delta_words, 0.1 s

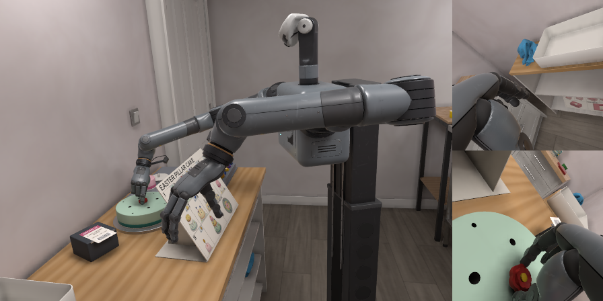R -399 581 1324, -19 98 -6, -2 -7 -100, 20, tips 15 21 123, 26 70 124, 6 45 63, -14 43 56. L -94 345 651, 0 100 0, 85 0 52, 96, tips 17 13 122, 29 -106 123, 6 -107 125, -18 -107 121. Base. Camera 671, -2 29 96, 100 8 0

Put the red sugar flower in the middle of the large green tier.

R up 11 away 1 tipaway 0 open 3t500498500i500502500m500500501r500500500 L right 0 B500500500
